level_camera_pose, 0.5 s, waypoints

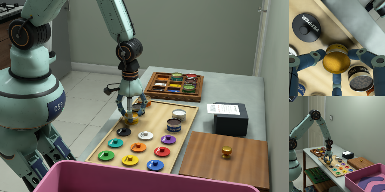R -48 638 1201, 1 100 -1, 5 1 100, 47, tips 0 -32 146, 27 16 146, -27 16 146. Base. Camera 1484, 0 42 91, 100 0 0
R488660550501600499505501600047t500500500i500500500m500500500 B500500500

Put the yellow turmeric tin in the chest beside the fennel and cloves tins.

R492649558501600500505500600032t500509497i488493496m512493496
